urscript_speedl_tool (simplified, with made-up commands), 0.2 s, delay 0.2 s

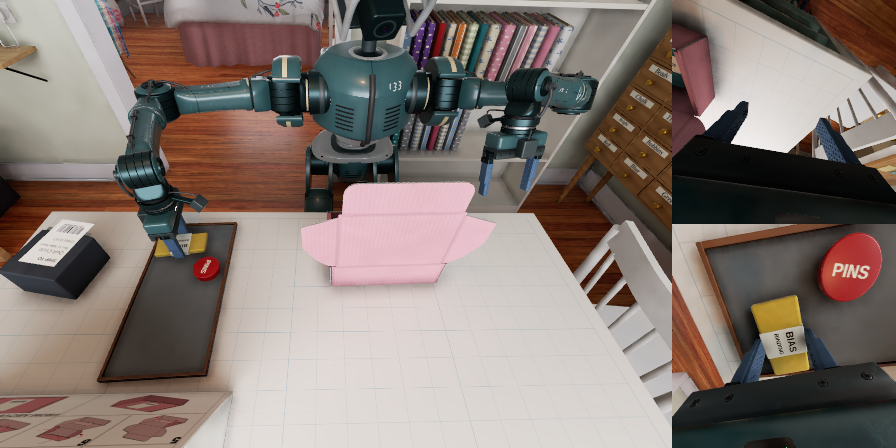R -342 562 449, 0 100 1, 16 1 -99, 54. L 394 441 528, 7 94 -34, 98 0 20, 95. Base. Camera 584, 2 74 68, 100 -3 0

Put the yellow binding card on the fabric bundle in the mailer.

right: speedl(in_tool([0.000, 0.000, -0.044, 0.00, 0.00, 0.00]), a=5)
right: rq_move(153)
left: speedl(in_tool([0.000, 0.000, 0.000, 0.00, 0.00, 0.00]), a=5)
left: rq_move(35)
set_base([0.000, 0.000, 0.00])
